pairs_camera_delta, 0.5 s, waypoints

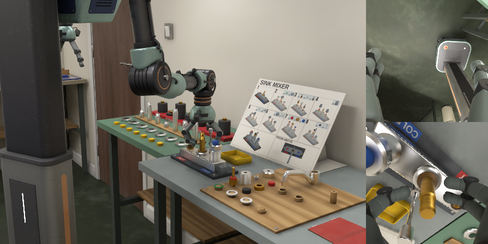R 69 83 1594, 1 97 24, -97 -5 25, 43, tips 0 -31 129, 12 29 130, -12 29 130. L -474 -245 1866, 0 97 24, 87 12 -48, 126, tips 0 75 145, 12 -74 147, -12 -74 147. Base. Camera 531, 0 -97 -24

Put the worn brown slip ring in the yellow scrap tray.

R: position x=+0 y=+19 z=+4 grip=+1 thumb thumb_x=+0 thumb_y=+0 thumb_z=+0 index index_x=+0 index_y=+0 index_z=+0 middle middle_x=+0 middle_y=+0 middle_z=+0 | L: position x=+0 y=+0 z=+0 | base forward=+0 left=+0 turn_left=+0.0
